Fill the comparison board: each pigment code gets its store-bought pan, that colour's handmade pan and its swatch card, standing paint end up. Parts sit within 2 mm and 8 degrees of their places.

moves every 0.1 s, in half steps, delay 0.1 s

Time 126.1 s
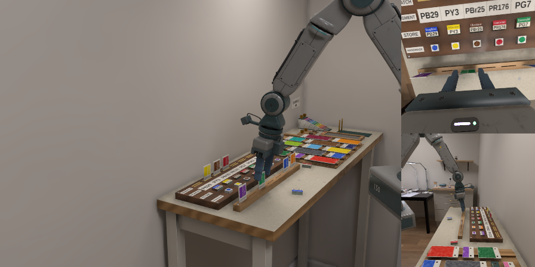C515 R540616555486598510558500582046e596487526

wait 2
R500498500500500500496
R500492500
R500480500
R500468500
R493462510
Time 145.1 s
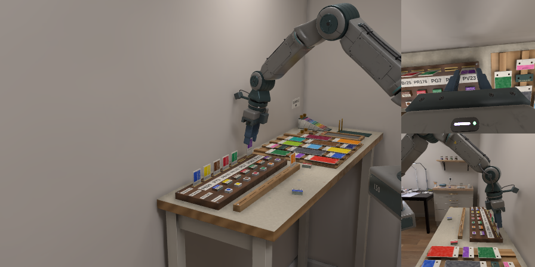C515 R539611633483598512558500582040e596504568

R500510500
R500510500
R499510498
R500512500
R500514500
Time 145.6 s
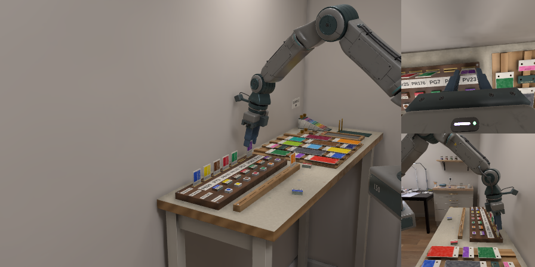C515 R539614633482598513558500582040e595505569

R500512500
R500510500
R500508500
R500506500
hold
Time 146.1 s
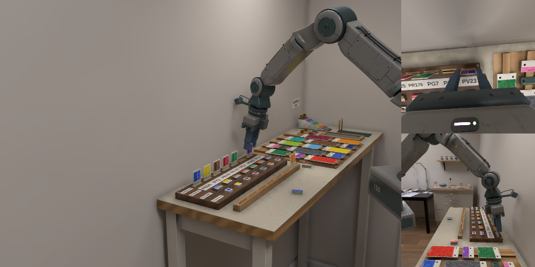C515 R539616633482598513558500582040e594506570

hold
R500500500
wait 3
R500500500500500500510
R500500500500500500508
hold
hold
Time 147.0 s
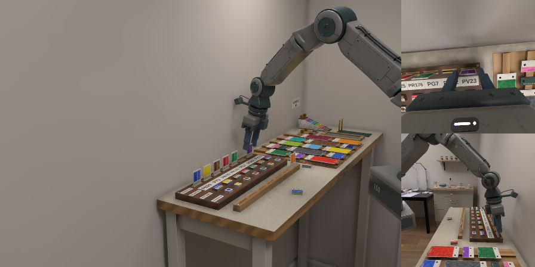C515 R539616633482598513558500582048e594506570

R500498500
R500488500
R506476495
R521460482
R542454463499500498500
R569466438498500497500
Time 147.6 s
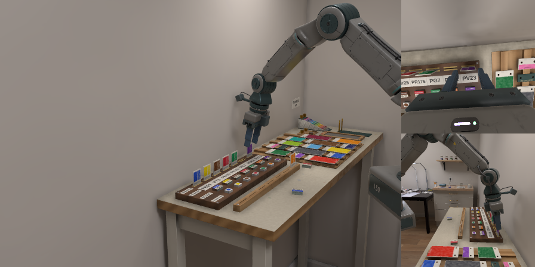C515 R541612631482598513558500581048e597503568

R590486417498500497500
R600498404498500497500
R600502404498498497500
R587504419496498495500
R567508442
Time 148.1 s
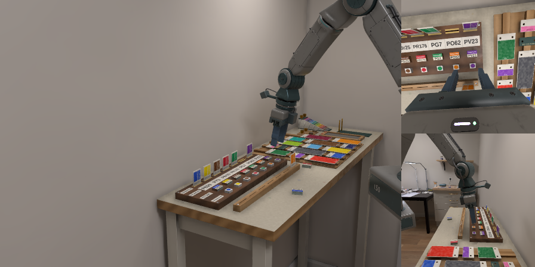C515 R564607611484598511558500582048e611487555

R537516469
R514520489
R503516498
R500506500
hold
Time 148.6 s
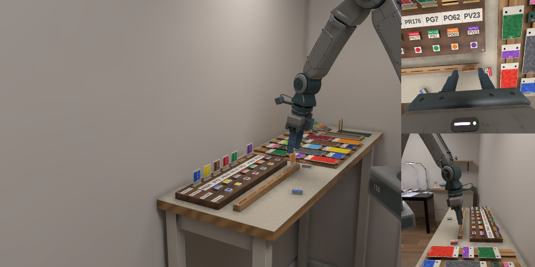C515 R573611603486598510557500582048e615484552

hold
hold
R500510500
R500518500
R500524500
R500524500
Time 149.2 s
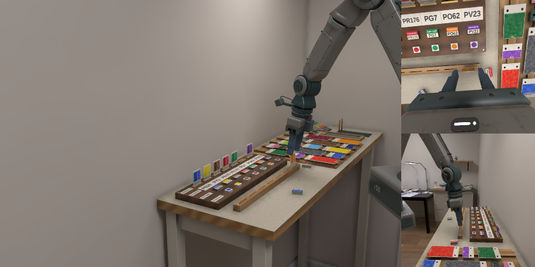C515 R573613603486598510557500582048e614485554

R500516500
R500508500
hold
hold
hold
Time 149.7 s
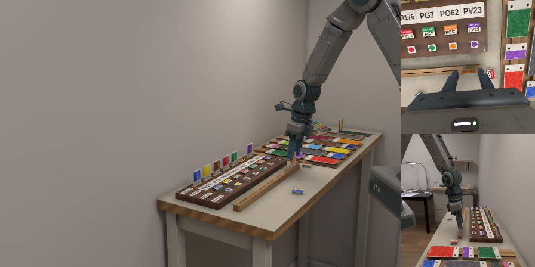C515 R573616603486598510557500582048e613486556

R500500500500502500489
hold
R500500500500500500500
hold
R500496500500500500495
R500492500
R500480500
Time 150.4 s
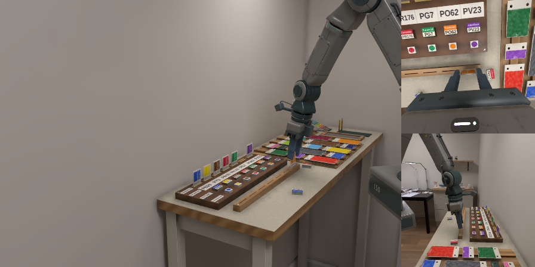C515 R573616603486598510558500581040e613486556

R500468500
R488462507
R469466519
R435478534501500502500
R401490545
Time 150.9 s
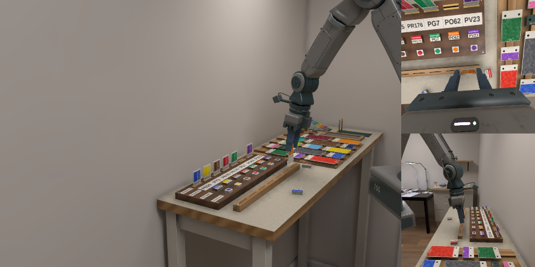C515 R570608604486598510558500581040e614484552

R377498550502500503500
R369502552
R379500549504500505500
R401500545
R435502534
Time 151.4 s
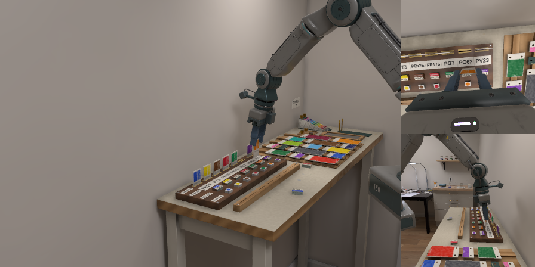C515 R540607617484598511558500582040e598496558

R469510519
R490514507
R498516501
R500512500
hold
